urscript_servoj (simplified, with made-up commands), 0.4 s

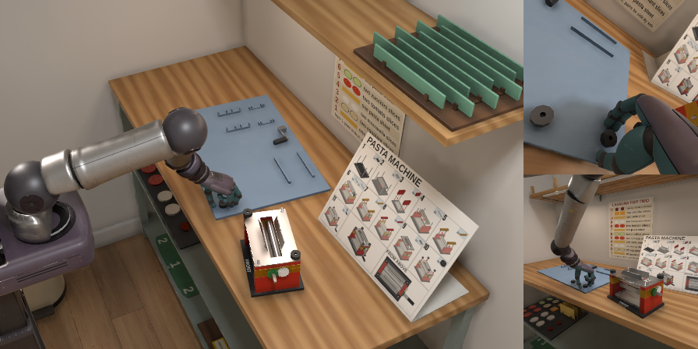R joints 13 75 45 102 54 -57 -54, 551 141 25, 0 0 -100, 96 -29 0, 36, tips 15 22 125, 24 72 125, 6 72 125, -10 40 66, -21 39 59. Torso joints 843. Base. Camera 64 -1123 1290, 33 68 -65, 89 -45 -1
servoj([0.2302, 1.3117, 0.7795, 1.7814, 0.9376, -1.0010, -0.9472])
rq_move(160)
set_thumb([0.015, 0.022, 0.125])
set_index([0.024, 0.072, 0.125])
set_middle([0.006, 0.072, 0.125])
set_ring([-0.010, 0.040, 0.066])
set_little([-0.021, 0.039, 0.059])
set_torso([0.843])
set_base([0.000, 0.000, 0.0000])

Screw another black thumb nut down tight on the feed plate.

servoj([0.2324, 1.3108, 0.7785, 1.7826, 0.9362, -1.0003, -0.9466])
rq_move(207)
set_thumb([0.015, 0.035, 0.125])
set_index([0.024, 0.060, 0.125])
set_middle([0.006, 0.060, 0.125])
set_ring([-0.010, 0.040, 0.065])
set_little([-0.021, 0.039, 0.060])
